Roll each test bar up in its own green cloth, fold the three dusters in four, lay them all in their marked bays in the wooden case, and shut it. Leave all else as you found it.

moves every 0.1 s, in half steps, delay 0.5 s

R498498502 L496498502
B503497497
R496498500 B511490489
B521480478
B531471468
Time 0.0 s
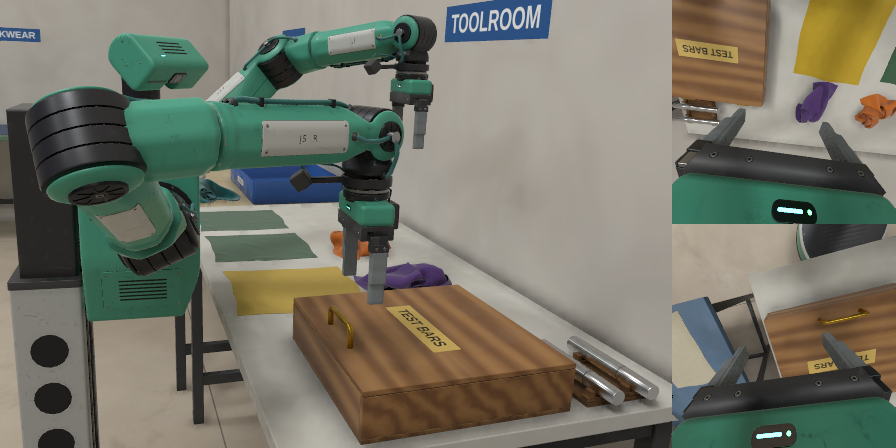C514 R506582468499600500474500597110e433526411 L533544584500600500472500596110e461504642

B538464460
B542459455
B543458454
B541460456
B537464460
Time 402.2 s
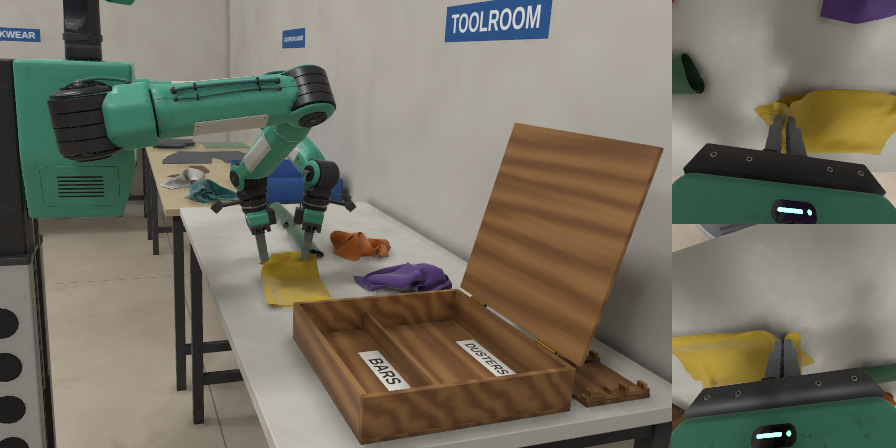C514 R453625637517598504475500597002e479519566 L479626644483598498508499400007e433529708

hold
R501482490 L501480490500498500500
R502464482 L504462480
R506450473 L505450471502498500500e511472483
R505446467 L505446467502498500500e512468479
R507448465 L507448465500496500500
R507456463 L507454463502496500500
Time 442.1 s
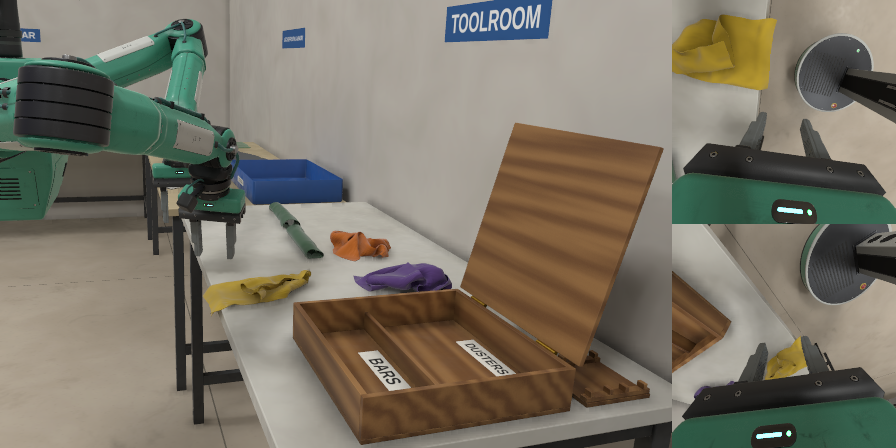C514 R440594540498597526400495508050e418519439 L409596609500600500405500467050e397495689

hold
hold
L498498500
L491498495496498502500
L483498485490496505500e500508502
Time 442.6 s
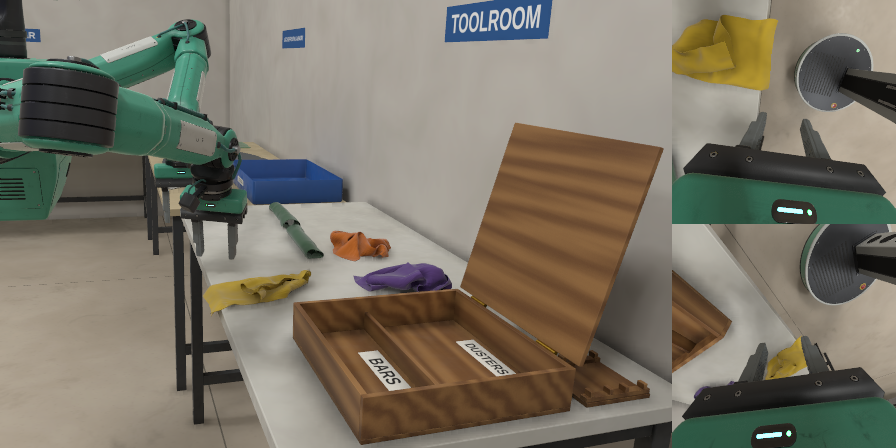C514 R441594540498597526400495508050e417519439 L410596609500600500405500467050e397494689

L476498476485492509500e499508506
L469494463477488516500e499512510
L461488449470484521500e497518516
L458480435462480523500e496522518
L457470426456474528500e496530520
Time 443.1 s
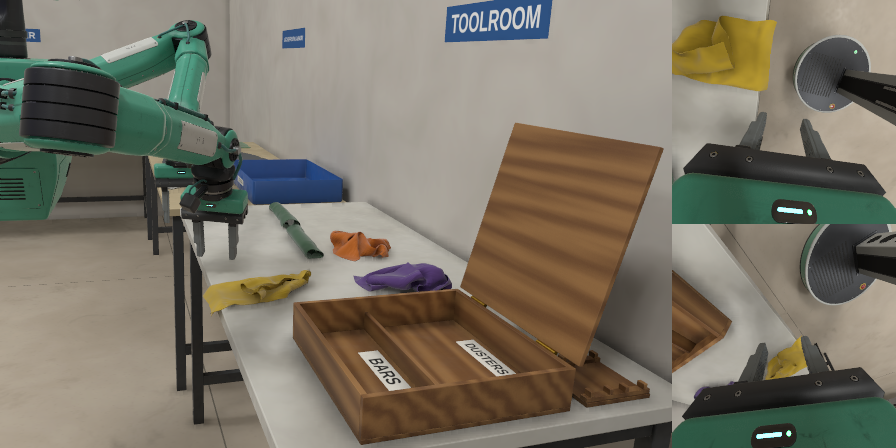C514 R441594540498597526400495508050e418519439 L409596608499600498406498466050e397495689

L461456419453468530500e494532525
L470442414449460535500e493534529
L484428413445454537500e491538531
L503416417441448539500e489542533
L526408427441440541500e487544535
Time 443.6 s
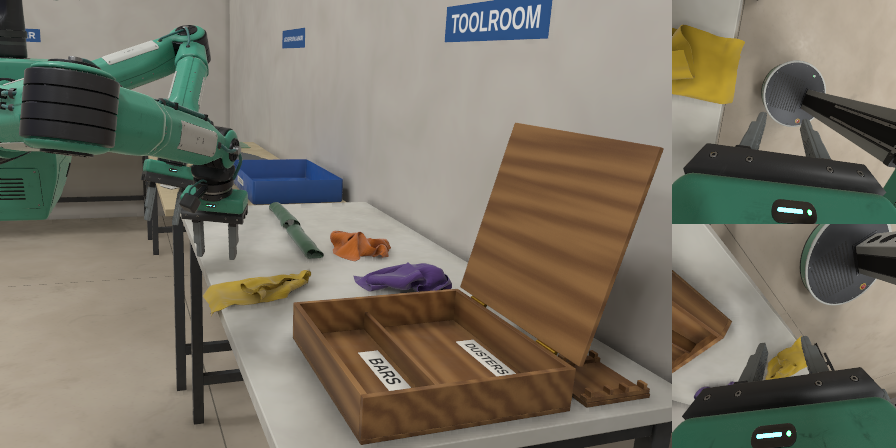C514 R441594540498597526400495508050e418519439 L400593595484594471414472457050e396498692

L551404445444434543500e485548533
L573406467448428545500
L592418492452422546500
L604438517458418548500e479550534
L612462542464416549500
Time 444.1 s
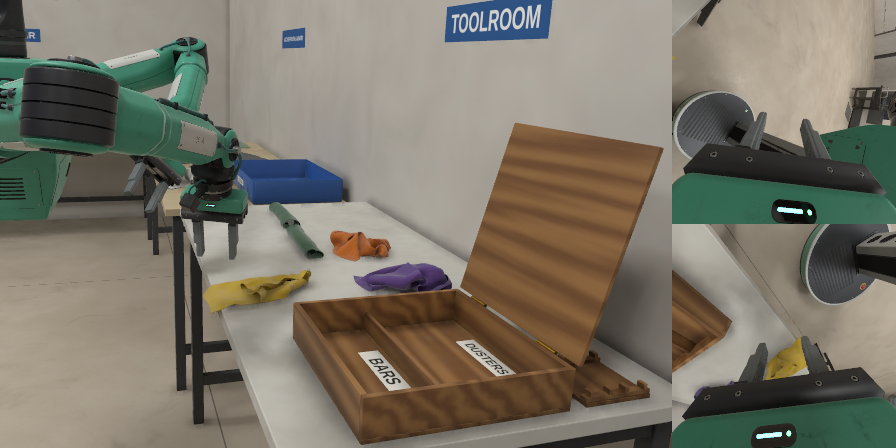C514 R441594540498597526400495508050e418519439 L397576572480561424451426453050e394505698

L608490565472418549500e477550532
L591516580480420546500e478550528
L570538590490424545500e482544522
L547554594500432544500e482540520
L522568594508440543500e483538516
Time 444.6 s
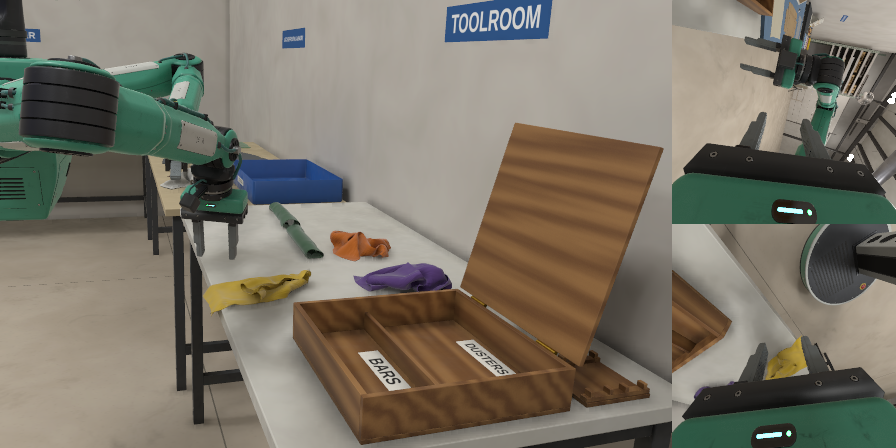C514 R441594540498597526400495508050e418519439 L421555568527524407514403479050e390515707

L500574590516446541500e489532511
L479572584519456538500e491528509
L465570577523464536500e491528507
L456562570525470534500e494524505
L449552563525476532500e496522500
